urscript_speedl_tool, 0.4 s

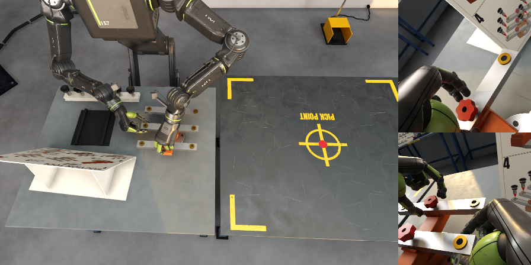R -256 884 479, 84 54 -6, -7 1 -100, 14, tips 15 26 124, 15 64 125, 6 45 62, -10 43 56, -22 42 51. L -157 864 390, 0 100 0, 52 0 86, 48, tips 15 -15 124, 23 -78 125, 6 -78 126, -10 -41 65, -21 -40 59. Base. Camera 965, -2 89 45, 100 3 0

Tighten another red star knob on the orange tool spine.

speedl(in_tool([0.000, 0.000, 0.000, 0.00, 0.00, 0.00]), a=5) # right
rq_move(254) # right
set_thumb([0.000, 0.000, 0.000]) # right
set_index([0.000, 0.000, 0.000]) # right
set_middle([0.000, 0.000, 0.000]) # right
set_ring([0.000, 0.000, 0.000]) # right
set_little([0.000, 0.000, 0.000]) # right
speedl(in_tool([-0.001, -0.001, 0.001, 0.00, 0.00, -1.87]), a=5) # left
rq_move(160) # left
set_thumb([0.000, -0.011, 0.000]) # left
set_index([0.000, 0.008, 0.000]) # left
set_middle([-0.001, 0.010, -0.001]) # left
set_ring([0.000, 0.000, 0.000]) # left
set_little([0.000, 0.000, 0.000]) # left
set_base([0.000, 0.000, 0.000])
